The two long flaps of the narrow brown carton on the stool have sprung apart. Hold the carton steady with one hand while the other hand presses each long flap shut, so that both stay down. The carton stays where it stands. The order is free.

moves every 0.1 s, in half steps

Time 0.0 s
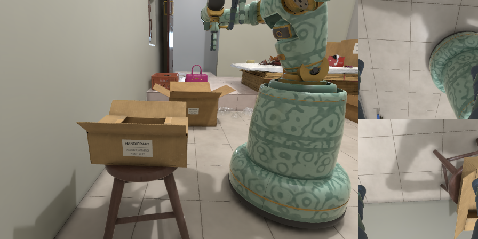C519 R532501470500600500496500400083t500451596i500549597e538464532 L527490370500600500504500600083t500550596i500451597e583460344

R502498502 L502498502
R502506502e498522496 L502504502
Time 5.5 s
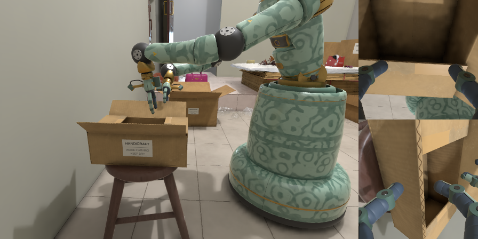C519 R484553439497564423498423436023t500483597i500517597e539510503 L477551411519598499504501600050t500531596i500470597e531499396

R502524470t500505500i500495500 L516542507500500496500
R503520476t500506500i500495500 L518538505
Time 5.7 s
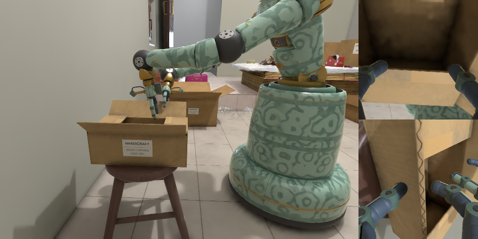C519 R484556436497564423498423436017t500486597i500515597e539510499 L479556412520598499503501600050t500531596i500470597e531501398

R503512482t500505500i500495500 L520530503
R503506490t500506500i500495500 L522526501
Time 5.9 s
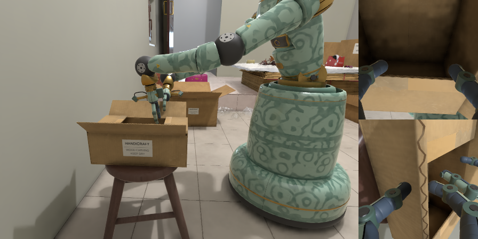C519 R484557434497564423498423436013t500489597i500512597e539510495 L480559412520598499504501600050t500531596i500470597e532503398

Rt500506500i500495500 L524526501
R502500502t500506500i500495500 L524524499
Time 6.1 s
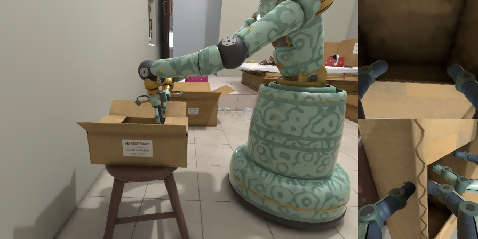C519 R484558433497564423498423436005t500493597i500509597e539510495 L483563412520598499504501600050t500531596i500470597e534505397

R502502504t500505500i500495500 L522520499
R504504504t500502499i500496499 L516516499
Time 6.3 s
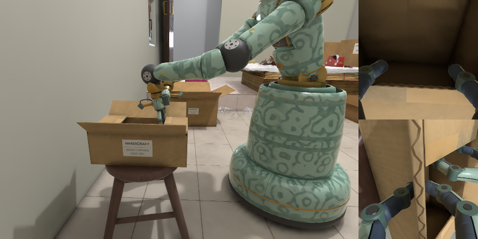C519 R484559433497564423498423436001t500496597i500508597e539510494 L485565412520598499504501600050t500531596i500470597e536507396

R504504502t500508495i500486493 L512508501
Rt500514490i500477485 L510486501
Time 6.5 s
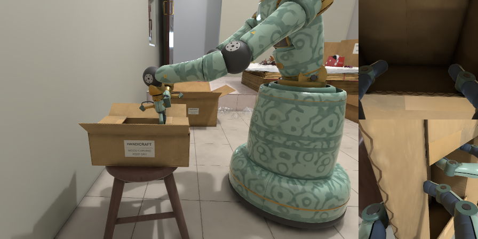C519 R484559434497564423498423436001t500496597i500508597e539510494 L486566412520598499504501600050t500531596i500470597e536508395

Rt500518487i500473480 L512464499
L514452499
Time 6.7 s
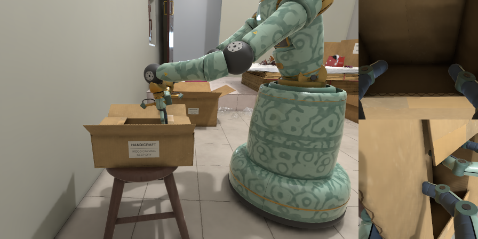C519 R484559433497564423498423436000t500497596i500506596e539510494 L487563412520598499504501600050t500531596i500470597e537508393

Ri500474482 L516446499500500502500e506492468
L524444499500500504500
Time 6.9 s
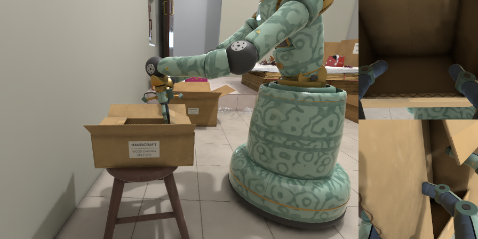C519 R484559433497564423498423436000t500497595i500506596e539510494 L488557412520598499503501600050t500531596i500470597e538507389

L532444500500500508500
L540450500501500512500
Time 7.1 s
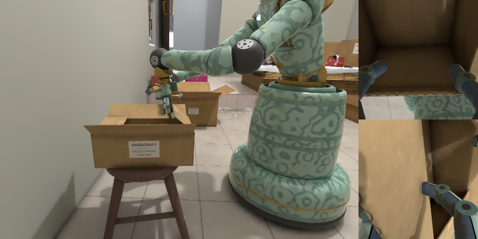C519 R484559433497564423498423436000t500497595i500506596e539510494 L492552412517599499504500600050t500531596i500470597e541507384

L548460499501500514500
L556470499501500516500
